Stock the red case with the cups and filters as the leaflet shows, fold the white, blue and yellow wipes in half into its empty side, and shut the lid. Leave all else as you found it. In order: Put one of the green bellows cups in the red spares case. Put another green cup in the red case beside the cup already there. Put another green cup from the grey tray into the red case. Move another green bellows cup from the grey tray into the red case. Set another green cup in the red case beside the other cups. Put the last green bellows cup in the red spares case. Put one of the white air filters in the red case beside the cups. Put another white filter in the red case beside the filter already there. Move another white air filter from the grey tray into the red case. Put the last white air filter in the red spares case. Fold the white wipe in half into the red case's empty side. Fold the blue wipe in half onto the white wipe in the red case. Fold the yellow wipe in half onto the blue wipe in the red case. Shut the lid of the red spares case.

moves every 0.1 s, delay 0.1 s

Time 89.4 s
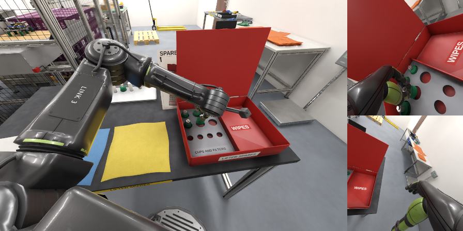C545 R623512299500600500534500594096t515488623i521606624m504606625r487607622l472604602e611499210 L532602346489598513475510404005t515465624i523449625m506441625r489457556l478458550e458533329 E520546

L499508499
L498508499
L498507499
L499507499
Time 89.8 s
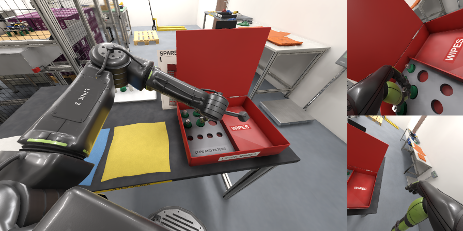C545 R623512299500600500534500594096t515488623i521606624m504606625r487607622l472604602e611499210 L532606346489598513475510404005t515465624i523449625m506441625r489457556l478458550e459536329 E520546

L499506500
L499503500
hold
hold
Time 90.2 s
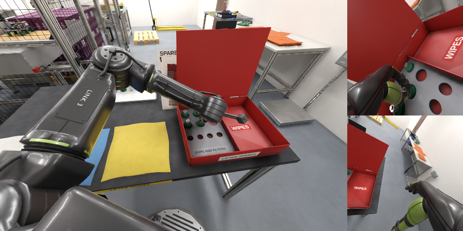C545 R623512299500600500534500594096t515488623i521606624m504606625r487607622l472604602e611499210 L532608346489598514475510404005t515465624i523449625m506441625r489457556l478458550e460537329 E520546

Lt500493498i500501500m500505498
L499500499t500498500m500502500
Lt500501500i500499500m500499500
Lt500504500i500496500m500497500
Lt500506500i500493500m500495500r500500501
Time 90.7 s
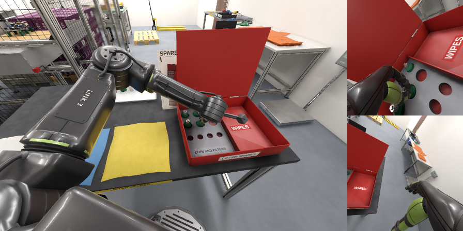C545 R623512299500600500534500594096t515488623i521606624m504606625r487607622l472604602e611499210 L532608346489598514475510404006t515466624i524449625m506440625r489457556l478458550e460537329 E520546

Lt500512500i501484501m500488500r500501502l500501501
Lt500508500i500485500r500502506l501502505
Lm500495500r500501504l501503505
Lm500501500r500501506l501501506
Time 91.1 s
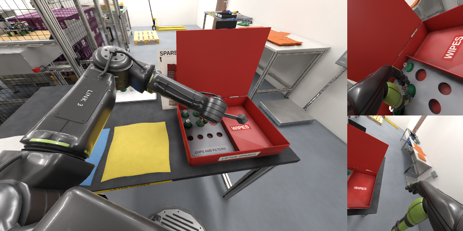C545 R623512299500600500534500594096t515488623i521606624m504606625r487607622l472604602e611499210 L532608346489598513475510404029t514476624i524435626m506429625r490458558l478459552e460537329 E520546

Lr500501505
Lr501502503l500499503
Lr500500502l500500502
Lr500500501
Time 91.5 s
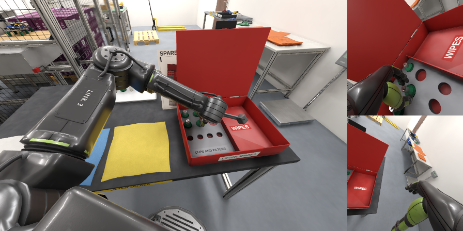C545 R623512299500600500534500594096t515488623i521606624m504606625r487607622l472604602e611499210 L532608346489598513475510404031t515477624i523430625m506430625r490460565l478460558e460537329 E520546

hold
hold
L499490499
L499481499
L497472499e495483497
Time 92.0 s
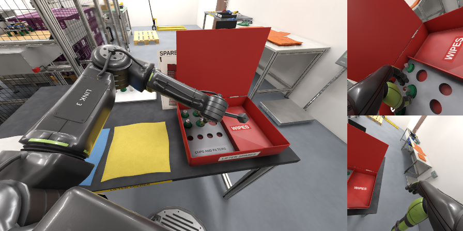C545 R623512299500600500534500594096t515488623i521606624m504606625r487607622l472604602e611499209 L532606346489598513475510404031t515477624i523430625m506430625r490460566l478461559e459537329 E520546

L493468498e492479496
L486465498500499500500
L477467499500498500500
L465476500500497500500
